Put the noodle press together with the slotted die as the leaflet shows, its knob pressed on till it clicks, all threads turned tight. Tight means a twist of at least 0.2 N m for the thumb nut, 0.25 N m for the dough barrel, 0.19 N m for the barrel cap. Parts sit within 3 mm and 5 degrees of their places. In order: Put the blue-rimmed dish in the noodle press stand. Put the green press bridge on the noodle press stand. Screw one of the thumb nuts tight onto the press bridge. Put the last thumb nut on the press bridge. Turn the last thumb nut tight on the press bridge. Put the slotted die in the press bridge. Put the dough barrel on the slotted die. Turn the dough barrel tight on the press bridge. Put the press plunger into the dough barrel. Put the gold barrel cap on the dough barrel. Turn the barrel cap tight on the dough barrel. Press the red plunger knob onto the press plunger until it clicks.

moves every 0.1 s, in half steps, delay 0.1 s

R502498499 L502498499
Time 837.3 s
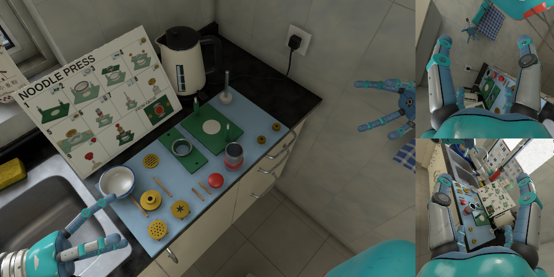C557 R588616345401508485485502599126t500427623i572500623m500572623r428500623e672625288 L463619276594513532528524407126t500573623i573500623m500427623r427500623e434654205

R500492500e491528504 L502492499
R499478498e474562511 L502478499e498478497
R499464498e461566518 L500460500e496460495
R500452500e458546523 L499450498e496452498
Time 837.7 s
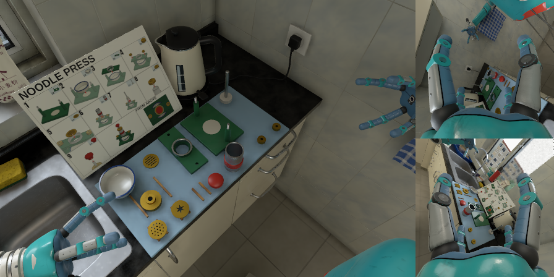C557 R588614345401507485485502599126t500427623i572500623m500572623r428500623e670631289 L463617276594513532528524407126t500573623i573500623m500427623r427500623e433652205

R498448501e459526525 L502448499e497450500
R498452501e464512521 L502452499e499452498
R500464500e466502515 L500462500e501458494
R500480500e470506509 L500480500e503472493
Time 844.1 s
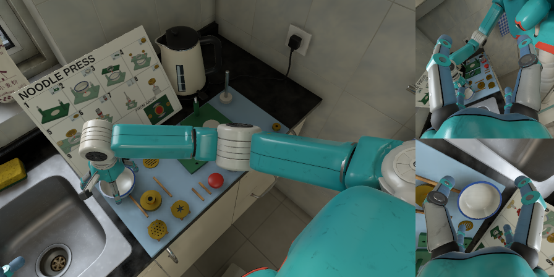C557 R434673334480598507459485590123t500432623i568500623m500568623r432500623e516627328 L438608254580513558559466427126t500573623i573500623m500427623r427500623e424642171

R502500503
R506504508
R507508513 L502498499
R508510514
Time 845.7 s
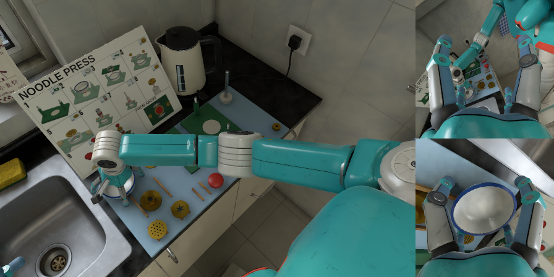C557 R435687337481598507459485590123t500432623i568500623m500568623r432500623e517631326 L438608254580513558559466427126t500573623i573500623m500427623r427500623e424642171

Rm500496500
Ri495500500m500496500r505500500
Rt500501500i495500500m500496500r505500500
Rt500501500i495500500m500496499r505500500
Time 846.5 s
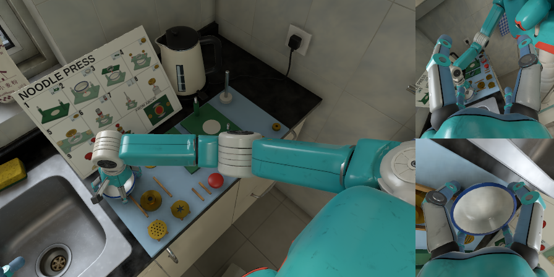C557 R435687337481598507459485590103t500441623i555500623m500558623r445500623e517631326 L438608254580513558559466427126t500573623i573500623m500427623r427500623e424642171

Rt500504500i499500500m500495500r506500500
Rt500504500m500495500r506500500
Rt500504500m500495500r501500500
Rt500504500m500499500
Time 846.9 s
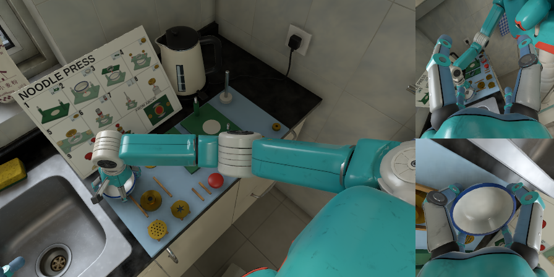C557 R435687337481598507459485590094t500446623i554500623m500553623r449500623e517631326 L438608254580513558559466427126t500573623i573500623m500427623r427500623e424642171

Rt500504500
Rt500501500i496500500m500497500r504500500
Rt500504500i490500500m500490500r510500500
Rt500508500i485500500m500484499r516500499
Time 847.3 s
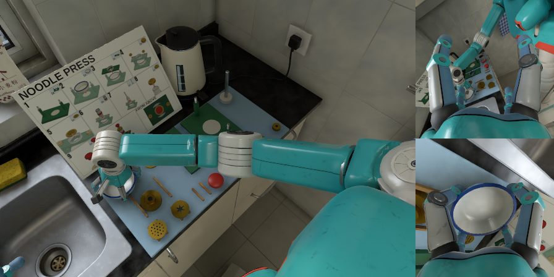C557 R435687337481598507459485590092t500448623i553500623m500553623r449500623e517631326 L438608254580513558559466427126t500573623i573500623m500427623r427500623e424642171

Rt500509500i484500500m500483499r516500499
Rt500509500i485500500
hold
hold
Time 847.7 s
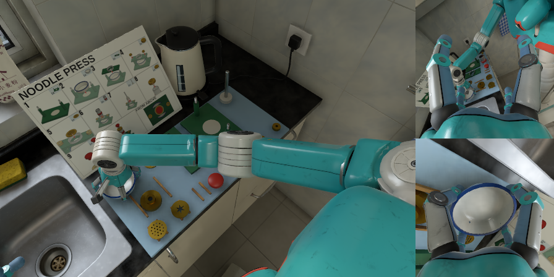C557 R435687337481598507459485590089t500449623i552500623m500551623r451500623e517631326 L438608254580513558559466427126t500573623i573500623m500427623r427500623e424642171

R506484501
R513470508500504500500
R536460526499512498500
R559456541497516500500
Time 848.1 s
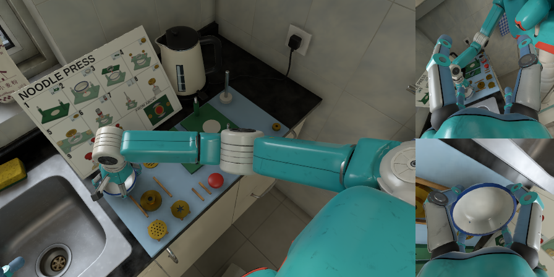C557 R437683338481598508461485591089t500449623i552500623m500551623r451500623e518631327 L438608254580513558559466427126t500573623i573500623m500427623r427500623e424642171

R578464557498518501500e567522563
R587472566500520500500
R591480568499518498500
R591482568499518498500
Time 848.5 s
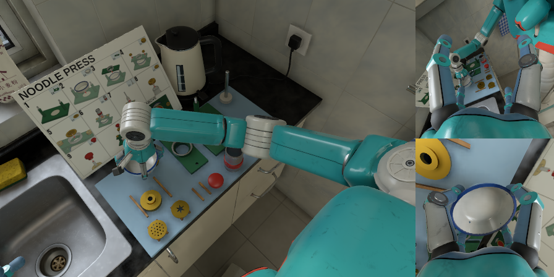C557 R452677349482598510473486595089t500449623i552500623m500551623r451500623e532636339 L438608254580513558559466427126t500573623i573500623m500427623r427500623e424642171

R592482569500518500500
R591484568500518500500
R591486568499518498500
R592488569499520498500
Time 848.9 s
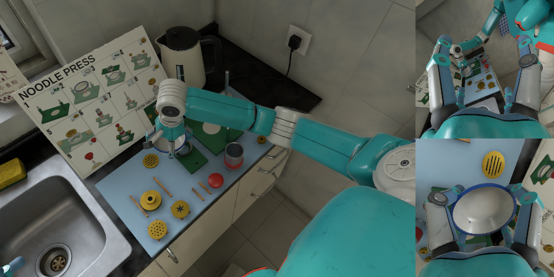C557 R474673366483598512487486598089t500449623i552500623m500551623r451500623e549639348 L438608254580513558559466427126t500573623i573500623m500427623r427500623e424642171

R592494569500520500500e578498525
R591500568500518500500e578496520
R584510562500518500500e570500511
R571520555502516499500
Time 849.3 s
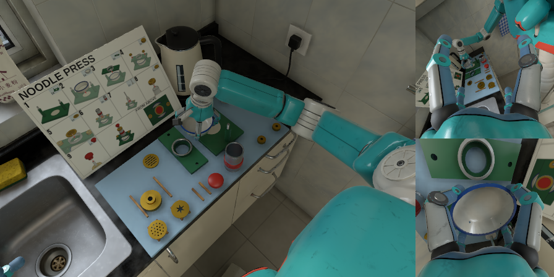C557 R494672381485598514501486599089t500449623i552500623m500551623r451500623e566639353 L438608254580513558559466427126t500573623i573500623m500427623r427500623e424642171

R547524535502512499500m499485500
R523522515500508500500m499485500
R508512504m499485500
Rm499485499
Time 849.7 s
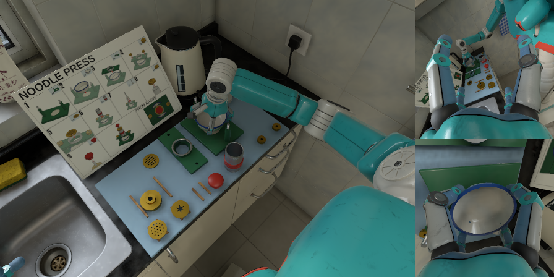C557 R503678387487598515509486599089t500449623i552500623m500551623r451500623e575640353 L438608254580513558559466427126t500573623i573500623m500427623r427500623e424642171

R500498500m499485499
Rm499485499
Rm498485499
R502502496502500499500m498485499
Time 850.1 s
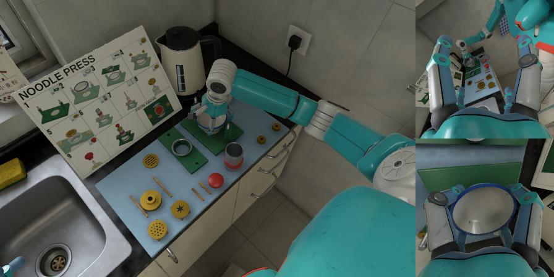C557 R503678388487598515509486599089t500449623i552500623m500551623r451500623e575641353 L438608254580513558559466427126t500573623i573500623m500427623r427500623e424642171

R504508495503500498500m498485499
R504514495503500498500m498485499
R503516498m498485499
R503514498502500499500m498485499
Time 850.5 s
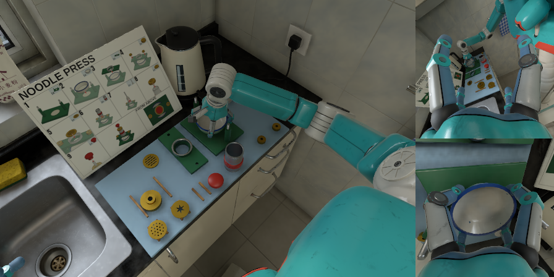C557 R503681387488598517509484598089t500449623i552500623m500551623r451500623e575641352 L438608254580513558559466427126t500573623i573500623m500427623r427500623e424642171

R502510499m498485499
R502506499m498485499
Rm498485499
R500500497m498485499
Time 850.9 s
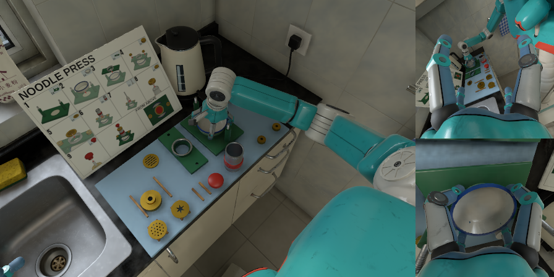C557 R504683387489598518509483598088t500449623i551500623m500551623r451500623e575642352 L438608254580513558559466427126t500573623i573500623m500427623r427500623e424642171

Rm498485499
Rm498485499
Rm498485499
Rt500506500i490500500m498488499r512500499
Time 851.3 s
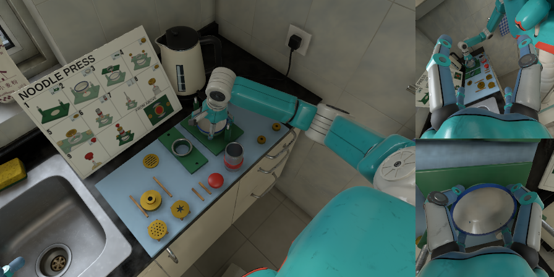C557 R504683387489598518509483598088t500449623i551500623m500551623r451500623e575642352 L438608254580513558559466427126t500573623i573500623m500427623r427500623e424642171

Rt500502500i496500500m499496500r504500500
R502498499t500499500i501500500m500501500r499500500
Rt500498500i502500500m500502500r498500500
R502496499t500497500i503500500m500503500r497500500
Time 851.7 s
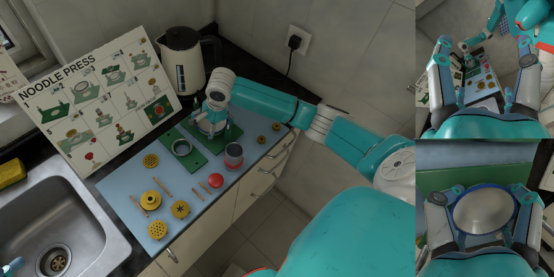C557 R504683387489598518509483598091t500448623i553500623m500553623r450500623e575642352 L438608254580513558559466427126t500573623i573500623m500427623r427500623e424642171

R500494500t500496500i504500500m500504500r496500500
R500492500i503500500m500503500r495500500
R502480499t500491500i509500500m500508500r489500500
R500466497501500502500t500498500i502500500m500502500r496500500
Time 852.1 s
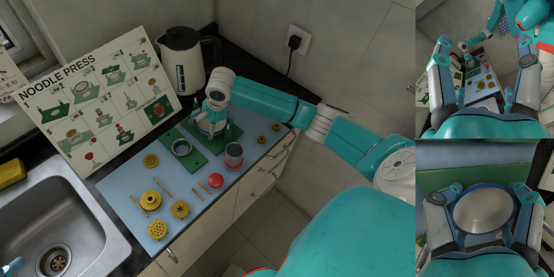C557 R504683387489598518509483598098t500444623i556500623m500556623r446500623e575642352 L438608254580513558559466427126t500573623i573500623m500427623r427500623e424642171

R495446494505500506500t500496500i504500500m500504500r495500500
R491434487511500512500t500501500i499500500m500499500r501500500
R483440480514500517500
R478456476517500520500t500504500i496500500m500497500r504500500
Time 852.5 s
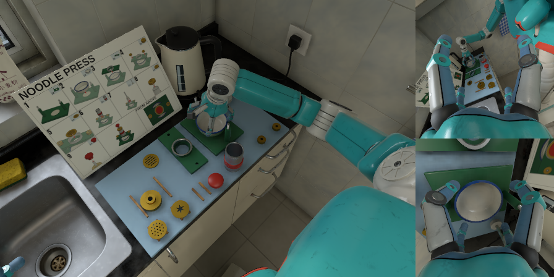C557 R502673386484596522510480597106t500440623i560500623m500560623r440500623e576640353 L438608254580513558559466427126t500573623i573500623m500427623r427500623e424642171

R475470472514498519500t500505501i495500501m500495501r505500501
R472480471512498516500t500503500i497500500m500497500r503500500
R469490471507498513500t500503500i496500500m500496500r503500500
R469496471i496500500m500496500r504500500
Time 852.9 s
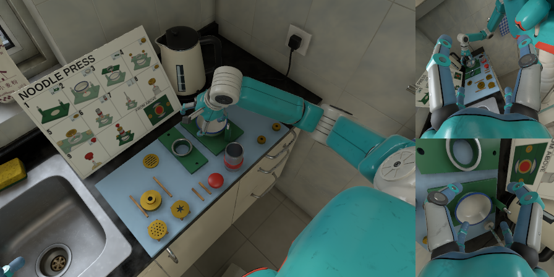C557 R496666380471590532512471595098t500444623i556500624m500556624r444500624e577643351 L438608254580513558559466427126t500573623i573500623m500427623r427500623e424642171

R469496471497500502500t500502500i496500500m500496500r504500500
R469496471493500497500t500503500i496500500m500496500r504500500
R470502472487498489500t500503500i496500500m500496500r504500500e455490503
R471506474480498482500t500503500i496500500m500496500r504500500
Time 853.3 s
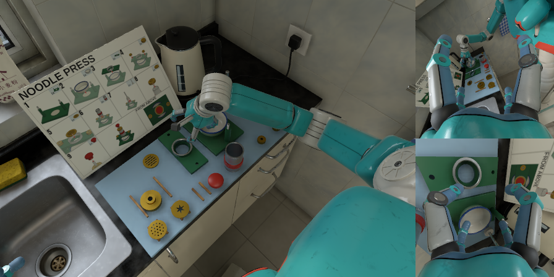C557 R488666373470591529512473596091t500447623i551500623m500551623r449500623e571644350 L438608254580513558559466427126t500573623i573500623m500427623r427500623e424642171

R471512477475498476500t500503500i496500500m500496500r504500500
R472518478473498470500t500503500i495500500m500495500r505500500
R477528482475500469500t500503500e434470501
R481538484477500472500t500503500i497500500m500497500r503500500e448470503
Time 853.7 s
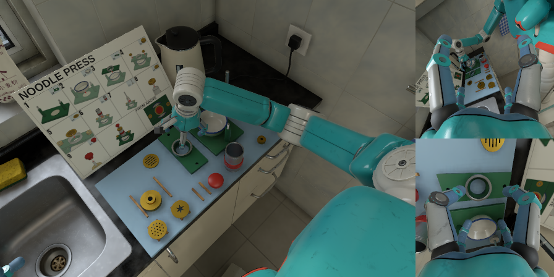C557 R482670368488599510507490599082t500451623i547500623m500547623r453500623e557640350 L438608254580513558559466427126t500573623i573500623m500427623r427500623e424642171

R491536491484500482500t500504500e467484499
R496530495491500491500t500499500
R500516497t500504500i492500499m500492499r508500499
Rt500502500i499500500m500499500r501500500
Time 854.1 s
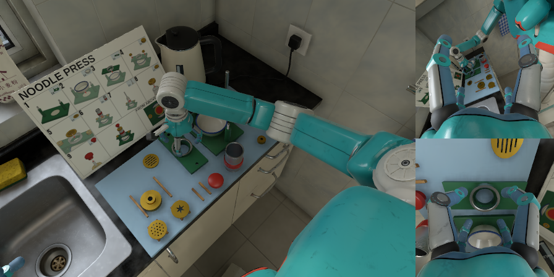C557 R480678366500600500507500600078t500453623i545500623m500545623r455500623e549636350 L438608254580513558559466427126t500573623i573500623m500427623r427500623e424642171

Rt500505500i495500500m500495500r505500500
Rt500501500i503500500m500503500r497500500
R500498500
R500504500t500499500
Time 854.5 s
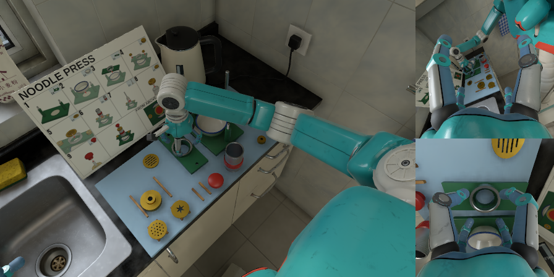C557 R480678366500600500507500600071t500457623i542500623m500542623r458500623e549637350 L438608254580513558559466427126t500573623i573500623m500427623r427500623e424642171

R500514500t500499500
R500522500
R499526498
R500524497
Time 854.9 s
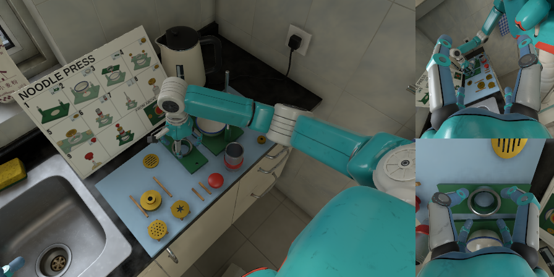C557 R480682367500600500507500600074t500456623i544500623m500544623r456500623e549638349 L438608254580513558559466427126t500573623i573500623m500427623r427500623e424642171

R502520499t500504500i496500500m500496500r504500500
R502512499t500505500i495500500m500495500r505500500
R502506499t500505500i495500500m500495500r505500500
Rt500505500i495500500m500495500r505500500
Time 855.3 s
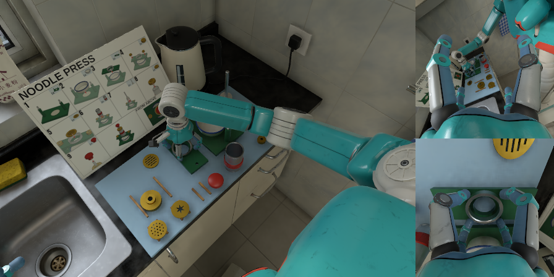C557 R480686366500600500507500600068t500460623i541500623m500541623r459500623e549639348 L438608254580513558559466427126t500573623i573500623m500427623r427500623e424642171

Rt500502500i495500500m500495500r505500500
Rt500499500i495500500m500495500r505500500
Rt500499500i500500501m500495500r505500500
R502498499t500509498i490500498m500490498r510500498
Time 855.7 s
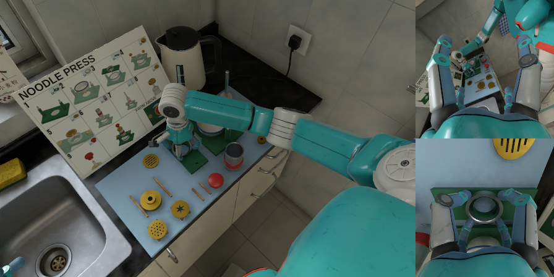C557 R480686366500600500507500600063t500461623i538500623m500537623r462500623e549639348 L438608254580513558559466427126t500573623i573500623m500427623r427500623e424642171

R503488500t500517496i478500494m500478493r522500494
R504472502t500523493i468500488m500469488r530500489
R510442507m500470488
R521420515501498502500
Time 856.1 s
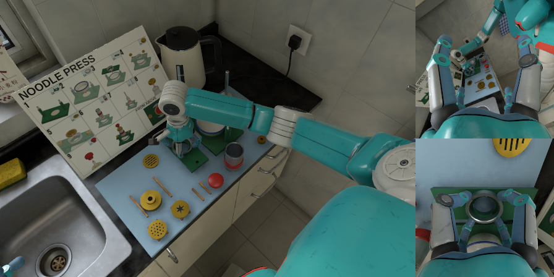C557 R481683367500600500507500600059t500462623i537500623m500535623r465500623e549639348 L438608254580513558559466427126t500573623i573500623m500427623r427500623e424642171

R533412528e529452543
R545416539500498500500e544430557
R558426550499498498500e556422558
R564438555499498498500e564426548
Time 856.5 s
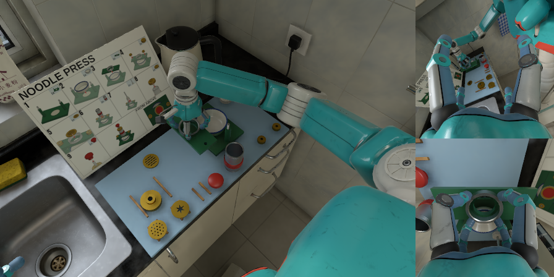C557 R487667372499600501506499600059t500462623i537500623m500534623r465500623e555629357 L438608254580513558559466427126t500573623i573500623m500427623r427500623e424642171

R565454556500498500500e561446533
R562472552500498500500e552470517
R544492537499498498500
R525504521
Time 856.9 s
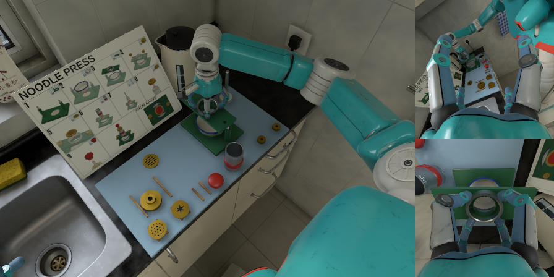C557 R502658385500600500504500600059t500462623i537500623m500534623r465500623e568617364 L438608254580513558559466427126t500573623i573500623m500427623r427500623e424642171

R510506507
hold
hold
hold
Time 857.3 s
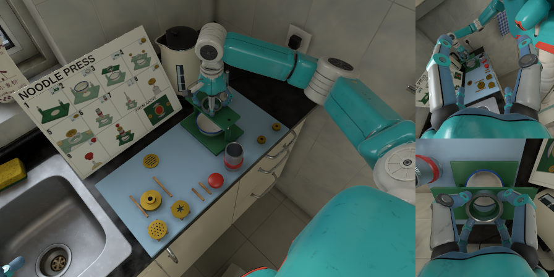C557 R504659387500600500504500600059t500462623i537500623m500534623r465500623e570617364 L438608254580513558559466427126t500573623i573500623m500427623r427500623e424642171

R500498497
R500502497500500503500
R500506497498500504500
R502506499
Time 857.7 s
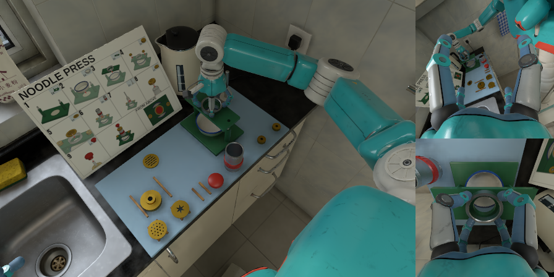C557 R504660387499600500504500600059t500462623i537500623m500534623r465500623e571618364 L438608254580513558559466427126t500573623i573500623m500427623r427500623e424642171

R500506497
R502506499
R502506499
R502506499
